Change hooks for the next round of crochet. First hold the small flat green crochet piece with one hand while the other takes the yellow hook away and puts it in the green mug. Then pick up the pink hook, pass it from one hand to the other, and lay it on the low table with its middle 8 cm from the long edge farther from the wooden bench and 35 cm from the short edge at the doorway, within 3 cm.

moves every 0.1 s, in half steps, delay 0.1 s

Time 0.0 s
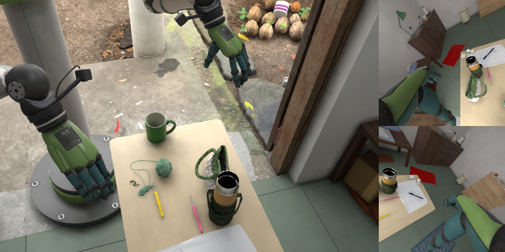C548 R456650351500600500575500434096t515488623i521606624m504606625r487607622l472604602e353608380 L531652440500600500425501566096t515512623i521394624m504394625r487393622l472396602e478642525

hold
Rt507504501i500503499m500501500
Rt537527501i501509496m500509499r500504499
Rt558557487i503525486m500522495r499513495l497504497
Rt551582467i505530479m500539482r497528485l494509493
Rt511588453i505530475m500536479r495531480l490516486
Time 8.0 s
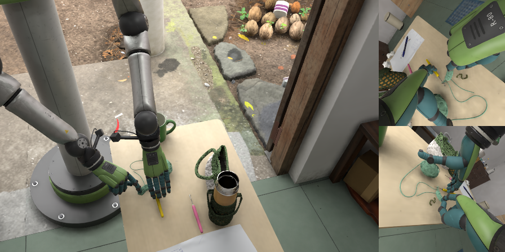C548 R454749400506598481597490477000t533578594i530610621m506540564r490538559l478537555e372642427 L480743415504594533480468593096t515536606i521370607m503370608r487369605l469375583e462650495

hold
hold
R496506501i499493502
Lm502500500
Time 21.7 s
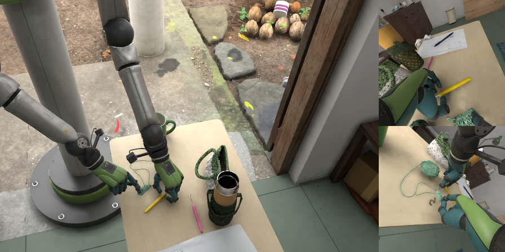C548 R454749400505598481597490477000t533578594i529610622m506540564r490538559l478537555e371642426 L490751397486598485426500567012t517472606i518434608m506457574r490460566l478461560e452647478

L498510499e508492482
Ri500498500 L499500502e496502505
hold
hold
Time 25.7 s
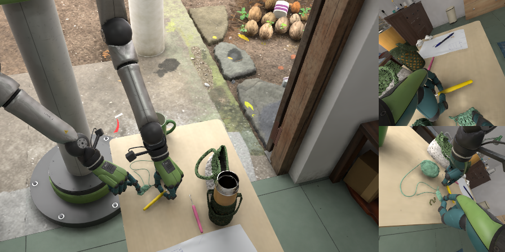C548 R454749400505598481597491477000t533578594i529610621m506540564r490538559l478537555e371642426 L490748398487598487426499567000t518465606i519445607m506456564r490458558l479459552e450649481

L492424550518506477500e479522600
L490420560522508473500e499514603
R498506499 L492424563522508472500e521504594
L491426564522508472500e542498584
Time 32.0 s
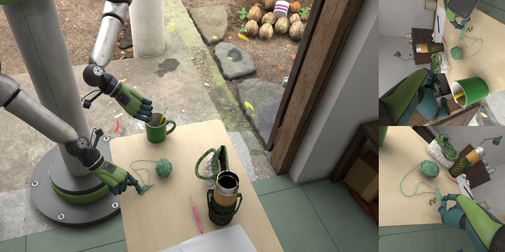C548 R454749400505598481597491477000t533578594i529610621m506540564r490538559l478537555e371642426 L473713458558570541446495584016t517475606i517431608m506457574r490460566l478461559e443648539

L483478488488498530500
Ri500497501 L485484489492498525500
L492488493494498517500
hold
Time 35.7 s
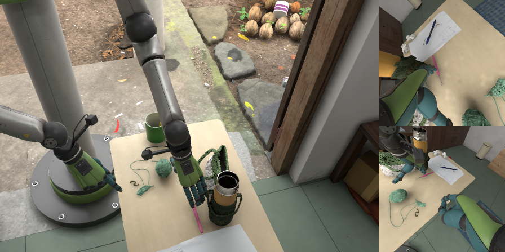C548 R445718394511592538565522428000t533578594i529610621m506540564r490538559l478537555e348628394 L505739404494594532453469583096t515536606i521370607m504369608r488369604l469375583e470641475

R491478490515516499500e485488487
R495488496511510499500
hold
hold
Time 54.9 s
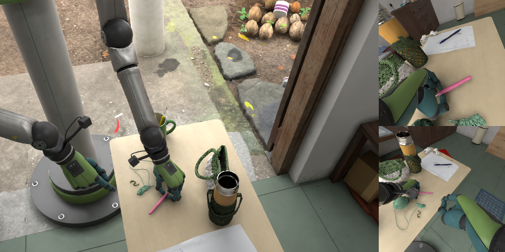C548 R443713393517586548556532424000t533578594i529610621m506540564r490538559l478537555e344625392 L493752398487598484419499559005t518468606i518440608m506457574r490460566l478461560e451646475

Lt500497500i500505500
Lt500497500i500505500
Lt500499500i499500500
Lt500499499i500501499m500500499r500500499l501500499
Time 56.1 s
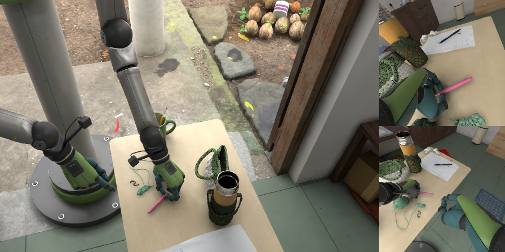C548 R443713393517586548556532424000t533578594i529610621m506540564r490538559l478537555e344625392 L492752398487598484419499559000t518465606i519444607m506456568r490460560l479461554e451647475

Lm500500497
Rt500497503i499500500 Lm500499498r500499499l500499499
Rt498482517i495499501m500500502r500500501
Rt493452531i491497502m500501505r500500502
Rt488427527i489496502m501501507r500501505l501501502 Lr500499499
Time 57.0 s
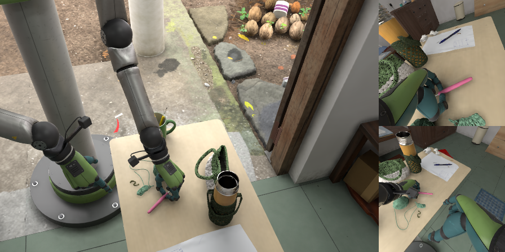C548 R443713393517586548556532424065t518495625i516606623m506543573r490539564l479538557e344625392 L492752398487598484419499559000t518465606i519444607m506455565r490458558l478459552e451647475

Rr500501501l500500501
Rt500507501i500490502r500501502l500501502
Rt500513501i500484502 L501496503
Rt500515501i500483501 L502490501
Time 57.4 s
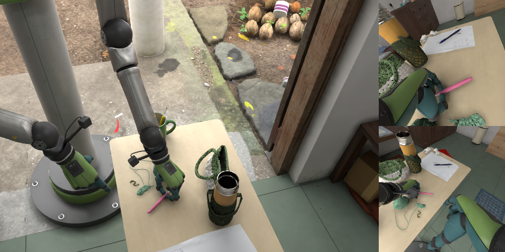C548 R443713393517586548556532424065t515492624i515600625m506544574r490540565l478539559e344625392 L492752398487598484419499559000t518465606i519444608m506455565r490458558l478459552e451647475

Rt500512500i500487500 L503472499t501496499i500504498e501516542
Rt500512500i500488500 L501454498t501497499
R507502498500506500500t500514500i500487500 L496440501498504499500t501496499
R518506498500512500500t500513500i500488500 L494436498494510498500
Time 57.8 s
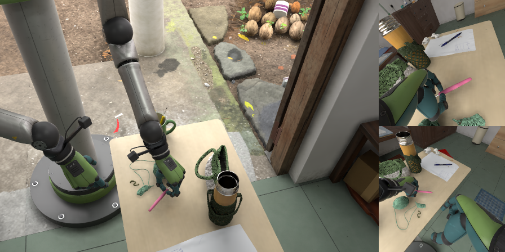C548 R443713393517586548556532423039t515509624i515582625m506544574r490540566l478539559e344625392 L492745398487598484419499559000t518465606i519445608m506455565r490458558l478459552e450650483

R531514496500520500500t500511500i500494500 L489450501489518496500
R542518493501528498500t500508500i500496500 L485470501485524495500
R549520491501534498500t500501500i500496500 L481480500481528494500
R547520493498534499500t501515497i502480496m500500498r500501498l501500498 L483484501479530493500
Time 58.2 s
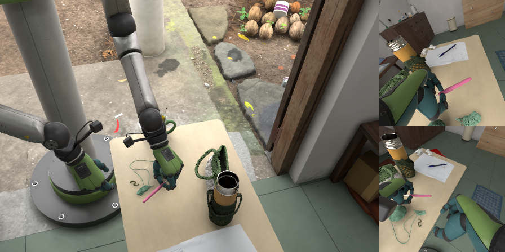C548 R451716391526585545542532415022t515522624i516573625m506544574r490540566l478539559e350629396 L490735398489597477429508570000t518465606i519445608m506455565r490458558l478459552e451652496

R538514494498526499500t500502500i499498500m501500500r500500501l501500500 L483486501480532491500
R527510496500518500500t501514497i501489497m500500499r500500499l500500499 L483486501480532491500
Rt499495501i498509502m500500501r500500501l500500501 L482486502479530493500
R503502499i499506501 L484486503481530494500
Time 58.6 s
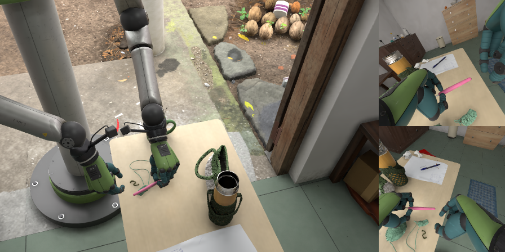C548 R459719390533585540527532409007t516531623i516562624m506544573r490540565l479539559e358633403 L485732397489593466448524582000t518465606i519445608m506455565r490458558l478459552e461651505

R501500498498500499500m500500501 L483486501481530494500
L485486499481528494500
L489488501485524495500
L493492502491516497500
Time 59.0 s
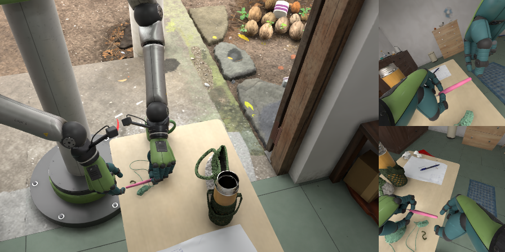C548 R459719390534585540527532409017t515524624i515570625m506544574r490540566l479539559e359634404 L482728397486589456468538587000t518465606i519445608m506455565r490458558l478459552e472647507

L498496499496508499500i500503499
L498500499t500498499m500500502r500500501l500500501
Lr500500502
Lm500501502l501501502
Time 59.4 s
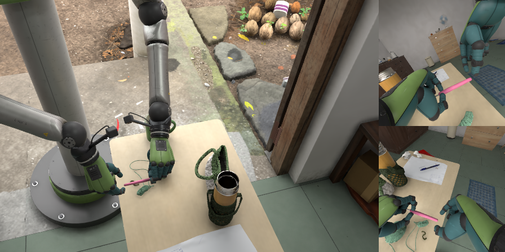C548 R459719390534585540527532409018t515524624i515570625m506544574r490540566l479539559e359634404 L481728397484588455473540588000t518465607i519445608m506456566r490458558l478459553e476645507

Rt501504500i500497500
R504504501500498500500t501505500i500495500
R506510502t500504500
R509516505498496499500t501511498i501490498m500500499r500500499l500500499
R509518505t500501500i500499500m500500501r500500501l500500501
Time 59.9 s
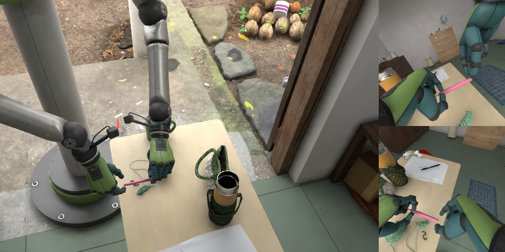C548 R460720390533585540528532409012t515528624i515566625m506544574r490540566l479539559e360634404 L481728397484588455473540588000t518465607i519445608m506457567r490458560l479460554e476645507

R509518505500498500500t501508498i501491498m500500499r500500499l500500499
R508516507t499496501i499504501m500500501r500500501l500500501
R504512506
R503506503
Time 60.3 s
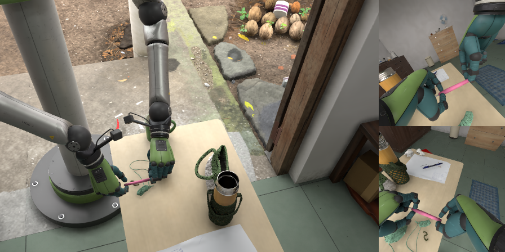C548 R461724392533585540529531410002t516534623i516559624m506544574r490540565l478539559e364634407 L481728397484588455473540588000t518465607i519445608m506457567r490458560l479460554e476645507

hold
R500502500t500499500
hold
hold
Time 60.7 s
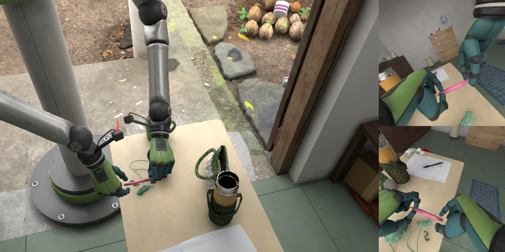C548 R462725392533586540529531410010t515529624i515565625m506544575r490540566l478539560e365635408 L481728397484588455473540588000t518465607i519445608m506457567r490458560l479460554e476645507

Rt500503500i500497500
Rt500505500i500495500
hold
Rt500504500i501495500
Rt500504500i501495500
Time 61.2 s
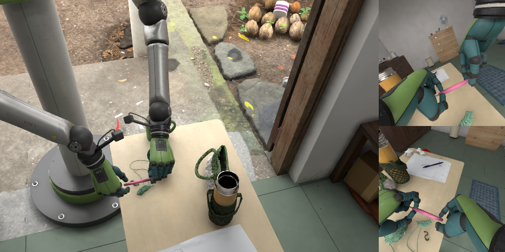C548 R462725392533586540529531410004t515533624i515561625m506544575r490540566l478539560e365635408 L481728397484588455473540588000t518465607i519445608m506457567r490458560l479460554e476645507

Rt500504500i501495500
Rt500504500i500495500
Rt500502499i500496499
Rt501508497i501491496m500500498r500500498l501500498
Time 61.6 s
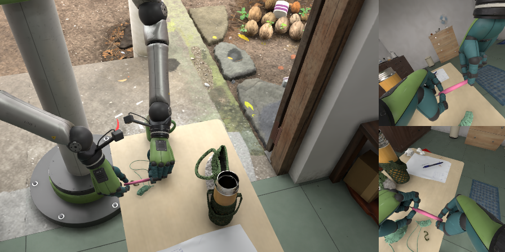C548 R462725392533586540529531410000t515536625i516557626m506544575r490540566l478539560e365635408 L481728397484588455473540588000t518465607i519445608m506457567r490458560l479460554e476645507

Rt501513495i502487494m500500497r500500497l501500497
Rt501514495i502487495m500500497
Rm500500497r500500497l501500497
Rm500500497r500500497
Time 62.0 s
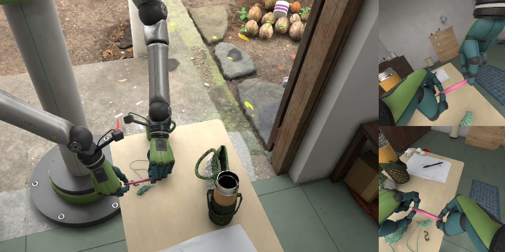C548 R462725392533586540529531410000t515537624i516555625m506544572r490540564l479539557e365635408 L481728397484588455473540588000t518465607i519445608m506457567r490458560l479460554e476645507

Rm500500497l501500498
Rm500500497r500500497l500500498
Lt500498499i500502499m500500501r500500501
Ri502487495m500500497r500500497l500500498 Lt500499500i500501500m500500501r500501500
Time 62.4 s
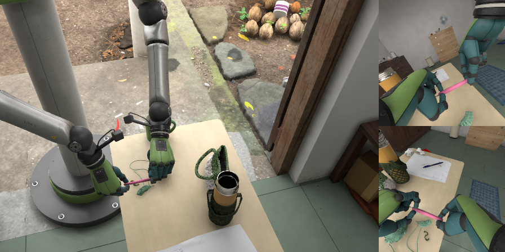C548 R462725392533586540529531410000t515538624i516555625m506544569r490540561l479539555e365635408 L481728397484588455473540588000t518465607i519445608m506457567r490458560l479460554e476645507

Lt500501500i500499500m500500499r500500499
Rm500500497r500501498l500501498 Lt500502500i500498500m500500499r500500499
Lt500503500i500497500
Rm500501497r499501499 Lt500503500i499497500
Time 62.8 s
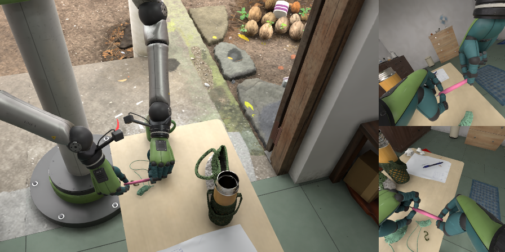C548 R462725392533586540529531410000t515538624i516555625m506544566r491540558l479539553e365635408 L481728397484588455473540588001t518466607i519444608m506457567r490458560l479460554e476645507

Lt500506500i499492499m500500502r500500501l500500501
Rr499501499l500501499 Lt499510500i498488500r500501503l500500502
Lt499511501i499487500m500500506r500502503l500500503
Li499491500r500502503
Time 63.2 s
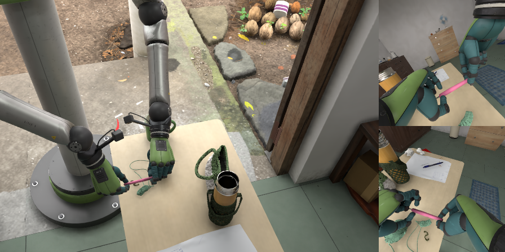C548 R462725392533586540529531410000t515538624i516555625m507545563r490541557l479540552e365635408 L481728397484588455473540588012t517473607i518436608m506457568r490459561l479460555e476645507

Rr500502499l500501500 Lt500502500m500500505r500500502
Lr500500502l500500502
Lt500499499
Lr500500502
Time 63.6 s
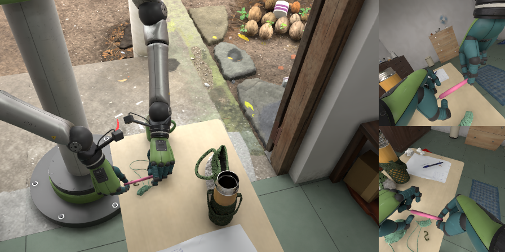C548 R462725392533586540529531410000t515538624i516555625m507545563r490543556l478542551e365635408 L481728397484588455473540588022t517479607i517427608m506457574r491460565l479460559e476645507

Ll500501501
hold
L501496503
L503482509
L507470517500498500500
L511460525504496499500
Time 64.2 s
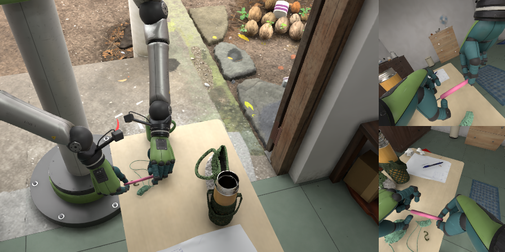C548 R462725392533586540529531410000t515538624i516555625m507545563r490543556l478542551e365635408 L481726398484588455473540588022t517479607i517427608m506457574r491460566l478461560e477645509

R497502501500504500500 L517454531511492499500
R492506504502512501500e495504503 L524456535518486498500
R486512504504522501500e491510508 L528460537525482496500
R482516504504530499500e487516519 L532460538527480496500e502492539
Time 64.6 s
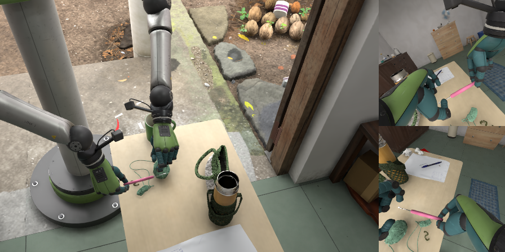C548 R461725392534585539526532409000t515538624i516555625m507545563r490543556l478542551e364635408 L485717405488591461468534589022t517479607i517427608m506457574r491460566l478461560e478643520

R478520508506534500500 L533460539527480496500
R478520508506536500500 L532462538527480494500
R480518508506536500500 L532462538529480495500
R480518508506536500500 L532462538528480497500
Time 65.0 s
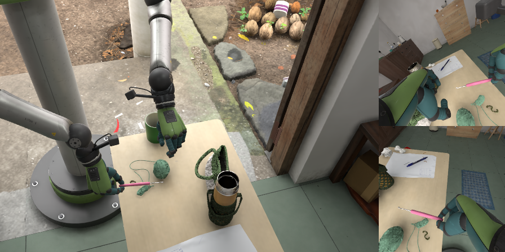C548 R457729393543584533503536407000t515538624i516555625m507545563r490543556l478542551e361639413 L492708414495598479455517588022t517479607i517427608m506457574r491460566l478461560e479641528

R478520508504536499500 L528466535527482496500
R478520508504536499500 L523474527520486496500
R478520508506536500500t503512496e501510522 L515482518514490496500
R481520506506534500500 L508492509
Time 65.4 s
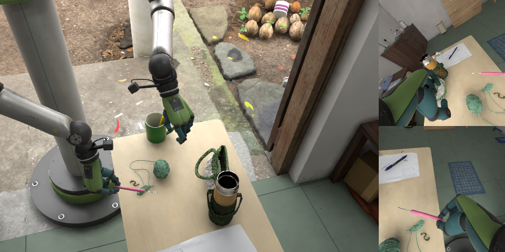C548 R453733394551582524477540411000t515538624i516555625m507545563r490543556l478542551e360643419 L498701422499600497444502583022t517479607i517427608m506457574r491460566l478461560e481640529

R485522506504530499500
R491532503504522499500 L500500500502500501500
R498538499503514499500e539494511
R503538499e546486503
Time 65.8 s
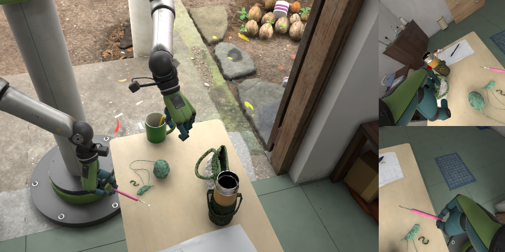C548 R449739395556581516459544420000t515538624i516555625m507545563r490543556l478542551e362644424 L499700424500600500442500581022t517479607i517427608m506457574r491460566l478461560e482640529

R504532495e547484503
R501526496e540486507
R501516498e529490508
R500510500
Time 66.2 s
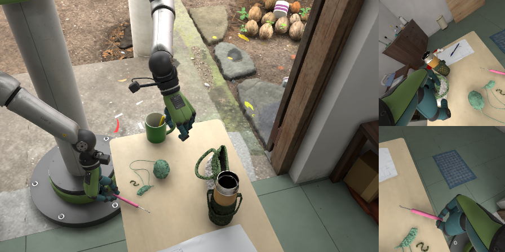C548 R450746394557581514457544421000t515538624i516555625m507545563r490543556l478542551e372641425 L499700424500600500442500581022t517479607i517427608m506457574r491460566l478461560e482640529

R500506500
hold
hold
hold
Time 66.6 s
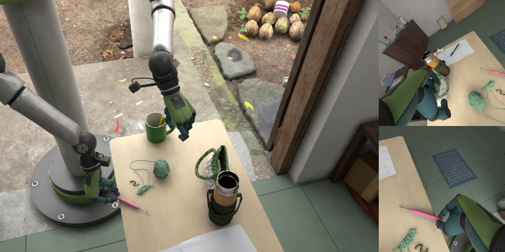C548 R450748394557581514457544421000t515538624i516555625m507545563r490543556l478542551e374640426 L499700424500600500442500581022t517479607i517427608m506457574r491460566l478461560e482640529

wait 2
Re507494492
Re508492488
R501502498e513492494
R501506498e515492499
hold
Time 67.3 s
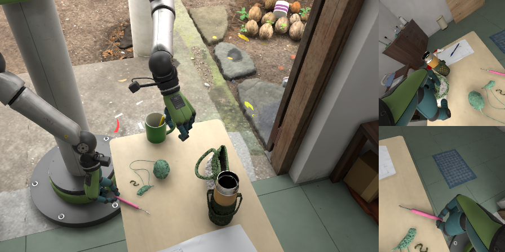C548 R450748395557581514457544421000t515538624i516555625m507545563r490543556l478542551e375640426 L499700424500600500442500581022t517479607i517427608m506457574r491460566l478461560e482640529

hold
hold
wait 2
R500500500
hold
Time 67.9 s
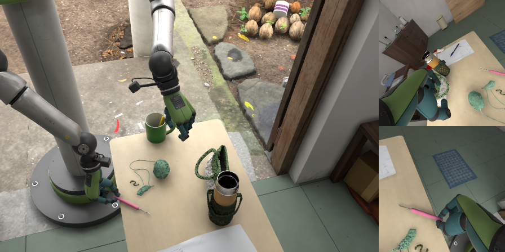C548 R450749394557581514457544421000t516538624i516555625m507545563r490543556l478542551e376639426 L499700424500600500442500581022t517479607i517427608m506457574r491460566l478461560e482640529

hold
Rt500508498i501492497
Rt500502499i500498499
Rt500499500i500501500
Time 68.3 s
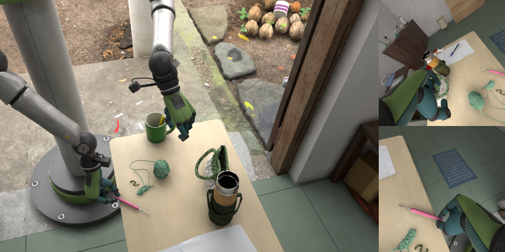C548 R450749394557581514457544421000t515537624i516555625m507545563r490543556l478542551e376639426 L499700424500600500442500581022t517479607i517427608m506457574r491460566l478461560e482640529

Rt501499500i500501500
Rt501498500i500502500
Rt501498500i500502500
Rt500493500i499508500m500500502r500499502l500499501
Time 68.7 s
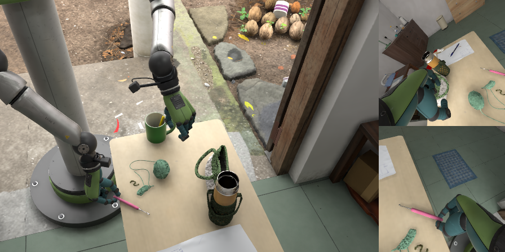C548 R450749394557581514457544421001t516535624i516557625m507545563r490543556l478542551e376639426 L499700424500600500442500581022t517479607i517427608m506457574r491460566l478461560e482640529

Rt499489500i499512500m500500504r500500504l501498505
Rt499491500m500499505r500499505l500499503
Rm500499507r500497505l501498505
Rm500499506r500497504l501499504
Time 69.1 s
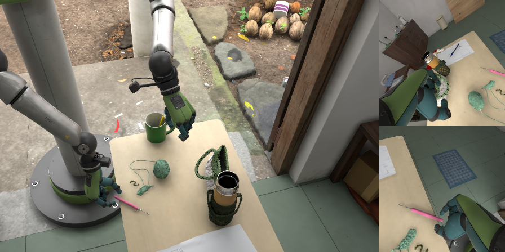C548 R450749394557581514457544421016t515525624i515568625m507544567r490542560l478540555e377639426 L499700424500600500442500581022t517479607i517427608m506457574r491460566l478461560e482640529

Rm500501504r500498503l501499504
Rm500500502r500500502
Rm500500502r500500502
Rl500500501
hold
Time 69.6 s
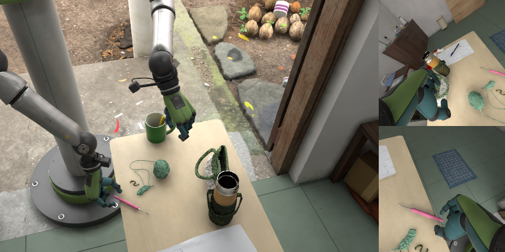C548 R450749394557581514457544421017t515524624i515569625m507544573r490540565l479539559e377639426 L499700424500600500442500581022t517479607i517427608m506457574r491460566l478461560e482640529

R498498499r500501501
R498494499
R500486500
R502474501
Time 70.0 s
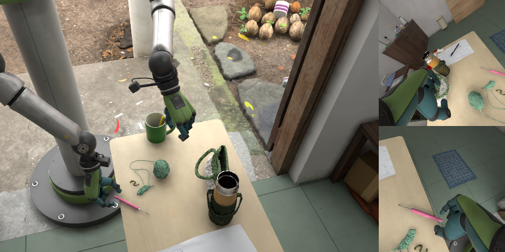C548 R450748394557581514457544421017t515524624i515569625m507544574r490540566l479539560e375640425 L499700424500600500442500581022t517479607i517427608m506457574r491460566l478461560e482640529

R499468497
R498474499
R498482499
hold
